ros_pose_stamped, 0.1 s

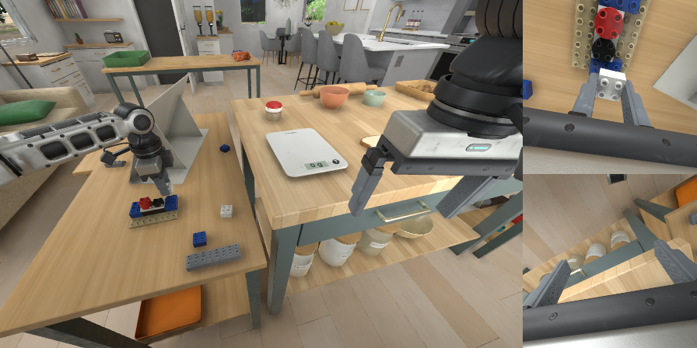R 291 -180 269, 0 0 -100, 0 100 0, 110. L 508 293 78, 0 0 -100, 96 28 0, 30. Base. Camera 125 2 463, 76 2 -65, 3 -100 0
right_pose: {position: {x: 0.2909, y: -0.1796, z: 0.2687}, orientation: {x: 0.000, y: 1.000, z: 0.000, w: 0.000}}
right_gripper: {position: 0.1100}
left_pose: {position: {x: 0.5085, y: 0.2930, z: 0.0779}, orientation: {x: -0.598, y: -0.801, z: 0.001, w: 0.002}}
left_gripper: {position: 0.0305}
base: {forward: 0.0000, left: 0.0000, turn_left: 0.000}

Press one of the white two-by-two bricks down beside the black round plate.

right_pose: {position: {x: 0.2909, y: -0.1795, z: 0.2687}, orientation: {x: 0.000, y: 1.000, z: 0.000, w: 0.000}}
left_pose: {position: {x: 0.5084, y: 0.2935, z: 0.0659}, orientation: {x: -0.593, y: -0.805, z: 0.001, w: 0.002}}
left_gripper: {position: 0.0000}
